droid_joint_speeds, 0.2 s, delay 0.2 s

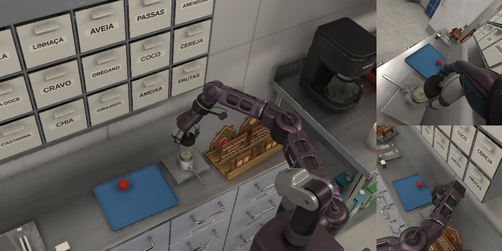R joints 96 25 -93 55 126 -73 -60, 596 -65 160, 0 0 -100, 7 100 0, 61, tips 13 2 105, 20 76 105, 5 76 105, -9 33 55, -18 33 50. Torso joints 705. Base. Camera -207 556 1322, 54 -42 -73, -56 -83 6

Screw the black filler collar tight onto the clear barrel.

[-0.01, 0.06, 0.04, 0.15, -0.14, 0.10, 0.20, 0.36, 0.000, -0.014, 0.000, 0.000, -0.022, 0.000, 0.000, -0.021, 0.000, 0.000, 0.000, 0.000, 0.000, 0.000, 0.000, 0.001, 0.000, 0.000, 0.00]
